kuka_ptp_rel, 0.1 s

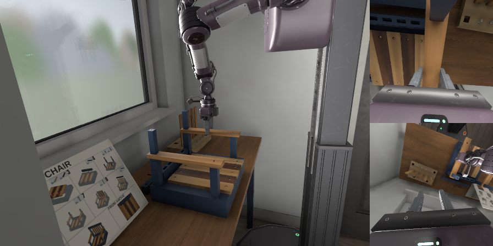R joints 135 38 -130 97 -77 33 127, 506 -241 574, 0 0 -100, -25 97 0, 40. L joints 76 -1 -121 80 -57 -9 -15, 376 -45 206, 0 -1 -100, -14 -99 1, 42. Torso joints 946. Base. Camera 190 931 546, 29 -91 -29, -96 -28 -7

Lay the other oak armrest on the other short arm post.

L: PTP_REL {A1 0.02, A2 0.19, A3 0.03, A4 0.09, A5 0.17, A6 0.15, A7 -0.20}
L: GRIP(53.6)
